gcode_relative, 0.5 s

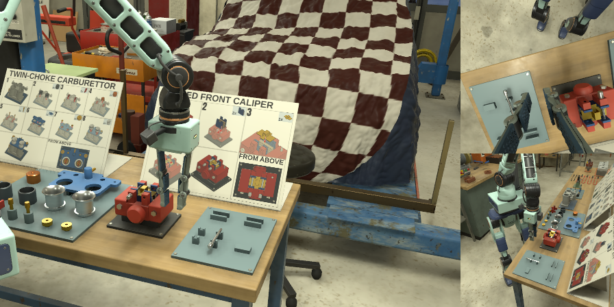R 454 -37 122, -1 0 -100, -56 83 1, 27. Base. Camera -87 -872 627, 60 71 -37, 78 -63 4

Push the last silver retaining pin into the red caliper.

G91 G1 X35.6 Y-64.9 Z-34.0
